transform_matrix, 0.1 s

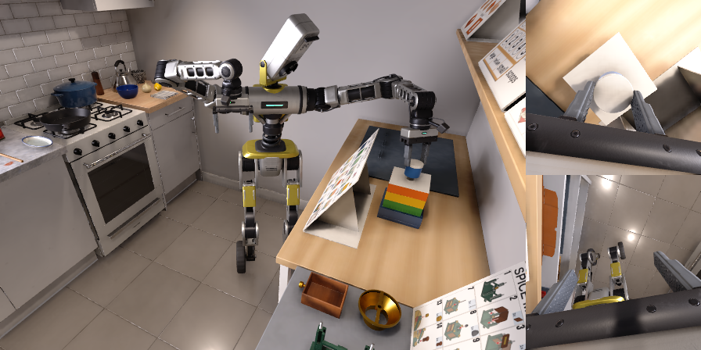R 363 -174 1185, 0 0 -100, 0 -100 0, 110. L 502 458 1105, 22 3 -97, 14 -99 0, 52. Base. Camera 1391 -141 1632, -84 6 -53, 7 100 0
right matrix: 1.000 0.001 0.003 0.363 0.001 -1.000 0.002 -0.174 0.003 -0.002 -1.000 1.185; gripper: 0.110
left matrix: 0.964 0.141 0.223 0.502 0.138 -0.990 0.032 0.458 0.226 0.000 -0.974 1.105; gripper: 0.052
base: 0.000 0.000 0.000

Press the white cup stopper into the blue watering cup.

right matrix: 1.000 0.001 0.001 0.364 0.001 -1.000 0.001 -0.173 0.001 -0.001 -1.000 1.185
left matrix: 0.968 0.142 0.205 0.501 0.140 -0.990 0.026 0.459 0.207 0.004 -0.978 1.093; gripper: 0.042
base: 0.000 0.000 -0.001
